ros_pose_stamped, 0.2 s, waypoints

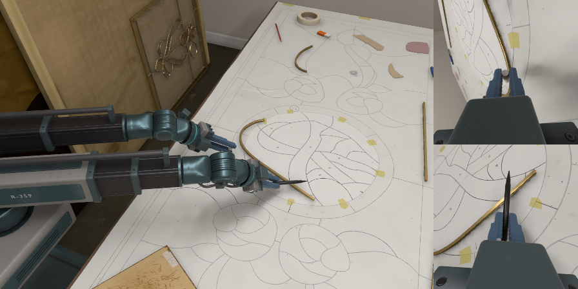R 453 -758 42, 60 -43 -68, -80 -42 -44, 9. L 518 -594 59, 53 -60 -60, -39 46 -80, 10. Camera -261 -882 881, 66 28 -70, 39 -92 0
right_pose: {position: {x: 0.4534, y: -0.7579, z: 0.0418}, orientation: {x: -0.739, y: 0.540, z: -0.403, w: 0.001}}
right_gripper: {position: 0.0086}
left_pose: {position: {x: 0.5184, y: -0.5945, z: 0.0594}, orientation: {x: -0.309, y: 0.840, z: -0.416, w: 0.160}}
left_gripper: {position: 0.0105}

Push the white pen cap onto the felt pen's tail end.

right_pose: {position: {x: 0.4889, y: -0.7462, z: 0.0463}, orientation: {x: -0.772, y: 0.481, z: -0.408, w: 0.075}}
right_gripper: {position: 0.0000}
left_pose: {position: {x: 0.5009, y: -0.6117, z: 0.0584}, orientation: {x: -0.187, y: 0.876, z: -0.389, w: 0.214}}
left_gripper: {position: 0.0000}
